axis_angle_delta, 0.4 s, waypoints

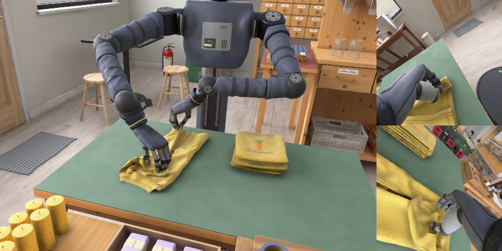R 622 -162 36, 5 -2 -100, 35 94 0, 41, tips 15 19 124, 21 75 125, 4 75 125, -13 75 122, -28 78 110. L 320 -118 38, -9 1 -100, 8 100 0, 0, tips 16 -47 120, 16 -59 126, 4 -55 124, -12 -52 122, -27 -54 110. Base. Camera 1471 15 583, -90 -8 -43, -11 99 3

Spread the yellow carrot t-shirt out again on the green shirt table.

right position: 0.0 0.0 -1.0; gripper: 4.4; thumb: 0.0 -0.2 0.0; index: 0.0 0.2 0.0; middle: 0.0 0.2 0.0; ring: 0.0 0.1 0.0; little: 0.0 0.1 0.0
left position: 0.0 0.0 0.0; rotation: 0.07 0.14 0.99 0.2; thumb: 0.3 -2.3 -1.3; index: 0.3 2.2 -0.9; middle: 0.1 0.8 -0.4; ring: 0.0 0.0 0.0; little: 0.0 -0.1 0.0
base: 0.0 0.0 0.0
